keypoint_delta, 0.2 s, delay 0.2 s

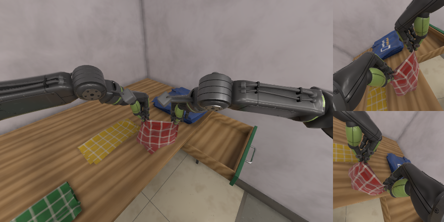R 34 304 357, -14 99 10, -26 -14 96, 0, tips 14 42 124, 22 52 126, 4 52 124, -13 47 122, -28 49 109. L -80 302 373, 16 98 6, -53 14 -84, 0, tips 15 -39 125, 22 -51 126, 4 -49 126, -13 -47 121, -27 -49 109. Base. Head 0 36. Camera 1296, 0 59 81, 100 -1 0

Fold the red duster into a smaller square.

R505499498499500496496499505t507540476i497473487m501492496r500501500l500501500 L503499499500499500500499500t506458476i496527486m501513492l500500500 B581478378 E500501
